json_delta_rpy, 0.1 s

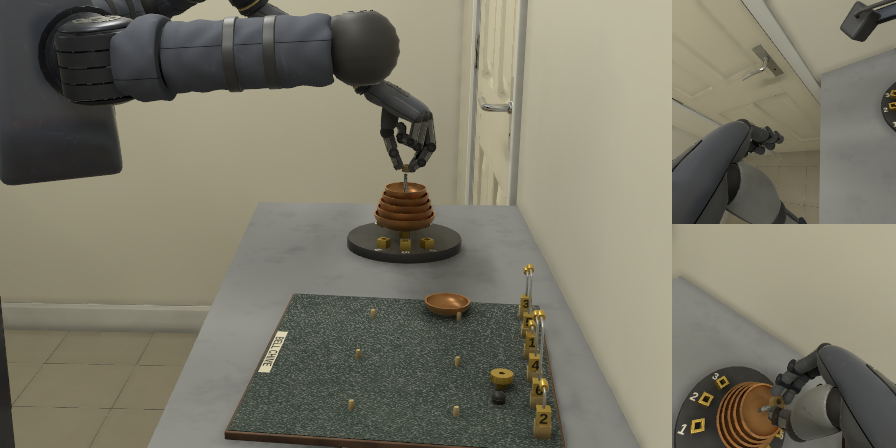R 563 -171 142, 0 0 -100, 81 -58 0, 8, tips 16 35 125, 24 58 125, 6 58 125, -10 42 59, -21 40 54. L 484 105 247, 0 0 -100, -100 0 0, 96, tips 15 12 123, 21 -106 124, 4 -106 125, -13 -107 122, -28 -104 102. Base. Camera -248 -1460 491, 45 85 -29, 88 -47 0

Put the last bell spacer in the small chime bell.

{"right": {"position": {"x": -0.2, "y": 0.9, "z": -2.1}, "grip": 0.00}}
